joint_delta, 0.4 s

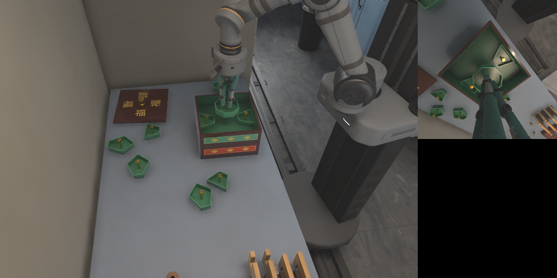R joints -39 75 24 101 -17 64 48, 476 -111 167, 0 0 -100, -98 20 0, 12. Torso joints 743. Base. Camera 792 654 856, -22 -65 -73, -95 31 0

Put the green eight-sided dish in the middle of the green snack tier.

R485517539524526426521497 B500500500
